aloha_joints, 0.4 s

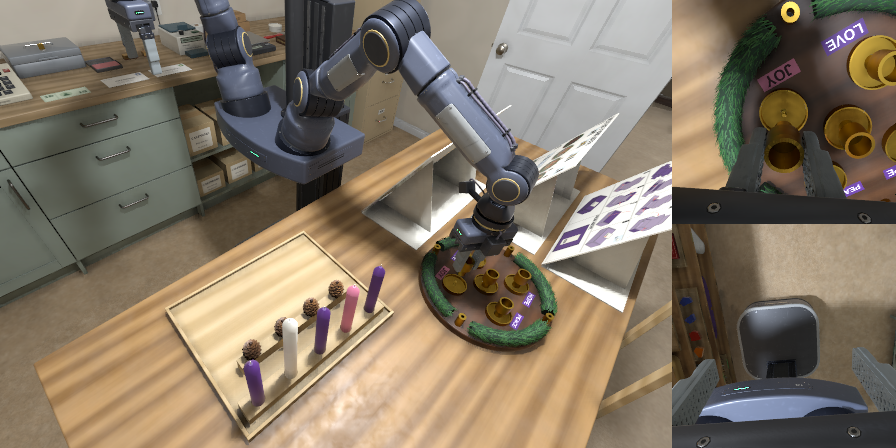R joints -39 16 -3 94 -15 83 40, 373 -57 336, 0 0 -100, 0 -100 0, 110. L joints 64 33 -33 73 20 59 140, 108 724 101, 0 0 -100, -84 54 0, 28. Torso joints 584. Base. Camera 667 812 643, -55 -46 -69, -70 71 9
[1.120, 0.576, -0.579, 1.267, 0.353, 1.033, 2.447, 0.25, -0.680, 0.283, -0.053, 1.633, -0.268, 1.442, 0.692, 1.00, 0.584, 0.000, 0.000, 0.000]

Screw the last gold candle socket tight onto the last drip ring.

[1.125, 0.592, -0.572, 1.278, 0.363, 1.006, 2.436, 0.00, -0.681, 0.284, -0.052, 1.632, -0.268, 1.443, 0.693, 1.00, 0.584, 0.000, 0.000, 0.000]
